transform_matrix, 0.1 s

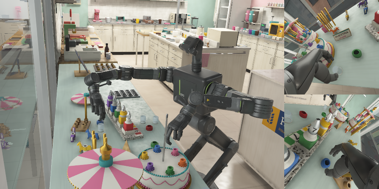R 637 -152 51, 0 1 -100, 16 99 1, 53, tips 15 13 125, 24 80 126, 6 81 125, -10 40 66, -21 39 59. L 481 320 80, 0 0 -100, -100 -5 0, 47, tips 15 -16 124, 24 -77 125, 6 -78 125, -10 -40 66, -22 -39 60. Base. Camera 1279 1146 724, -55 -76 -35, -82 57 5
right matrix: -0.988 0.155 -0.001 0.637 0.155 0.988 0.006 -0.152 0.002 0.005 -1.000 0.051; gripper: 0.053; thumb: 0.015 0.013 0.125; index: 0.024 0.080 0.126; middle: 0.006 0.081 0.125; ring: -0.010 0.040 0.066; little: -0.021 0.039 0.059
left matrix: 0.054 -0.999 0.003 0.481 -0.999 -0.054 -0.004 0.320 0.004 -0.003 -1.000 0.080; gripper: 0.047; thumb: 0.015 -0.016 0.124; index: 0.024 -0.077 0.125; middle: 0.006 -0.078 0.125; ring: -0.010 -0.040 0.066; little: -0.022 -0.039 0.060
base: 0.000 0.000 0.000

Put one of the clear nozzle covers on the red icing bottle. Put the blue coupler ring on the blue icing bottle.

right matrix: -0.988 0.155 -0.002 0.637 0.155 0.988 0.007 -0.152 0.003 0.006 -1.000 0.051; gripper: 0.052; thumb: 0.014 0.014 0.124; index: 0.024 0.081 0.126; little: -0.021 0.040 0.059
left matrix: 0.063 -0.998 0.000 0.480 -0.998 -0.063 0.004 0.332 -0.004 0.000 -1.000 0.066; middle: 0.006 -0.077 0.125; ring: -0.010 -0.039 0.066; little: -0.021 -0.039 0.060
